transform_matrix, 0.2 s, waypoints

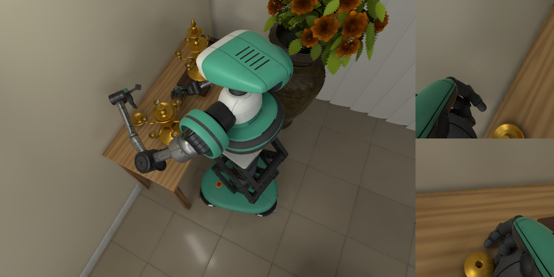R 527 3 737, 14 51 -85, 96 -27 0, 40, tips 15 9 125, 15 84 125, 6 44 74, -10 40 66, -21 39 60. L 586 216 916, -6 -11 -99, -94 34 2, 34, tips 15 -13 124, 15 -80 125, 6 -43 74, -10 -40 66, -21 -39 59. Base. Camera -317 461 2022, 36 -28 -89, -74 -67 -9
right matrix: 0.234 0.962 0.143 0.527 0.814 -0.274 0.511 0.003 0.531 -0.003 -0.847 0.737; gripper: 0.040; thumb: 0.015 0.009 0.125; index: 0.015 0.084 0.125; middle: 0.006 0.044 0.074; ring: -0.010 0.040 0.066; little: -0.021 0.039 0.060
left matrix: -0.339 -0.939 -0.061 0.586 -0.933 0.344 -0.110 0.216 0.124 0.019 -0.992 0.916; gripper: 0.034; thumb: 0.015 -0.013 0.124; index: 0.015 -0.080 0.125; middle: 0.006 -0.043 0.074; ring: -0.010 -0.040 0.066; little: -0.021 -0.039 0.059
base: 0.000 0.000 0.000

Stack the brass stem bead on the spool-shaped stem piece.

right matrix: 0.234 0.961 0.145 0.528 0.814 -0.275 0.511 0.005 0.531 -0.001 -0.847 0.734; index: 0.015 0.085 0.125; middle: 0.006 0.044 0.075; ring: -0.011 0.040 0.066; little: -0.021 0.039 0.059
left matrix: -0.258 -0.966 -0.031 0.606 -0.961 0.260 -0.096 0.227 0.101 0.005 -0.995 0.861
